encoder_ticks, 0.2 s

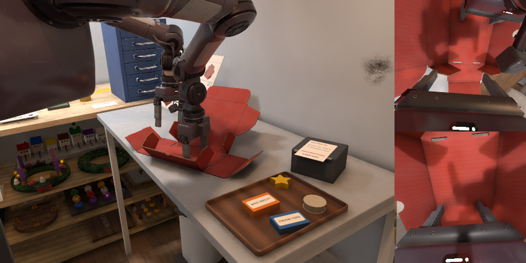R joints 83 6 -121 68 -58 5 66, 504 -33 15, 0 0 -100, 100 0 0, 80. L joints 91 8 -123 54 -69 27 49, 557 112 91, -17 0 -99, -99 0 17, 110. Torso joints 871. Base. Camera -201 -569 441, 75 56 -36, 58 -81 -5
2995,2112,673,2820,1387,2105,2794,80,3081,2136,646,2666,1262,2353,2600,110,871,0,0,2048

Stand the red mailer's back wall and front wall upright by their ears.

2977,2102,662,2793,1401,2107,2782,80,3083,2165,664,2728,1251,2333,2622,110,870,0,0,2048
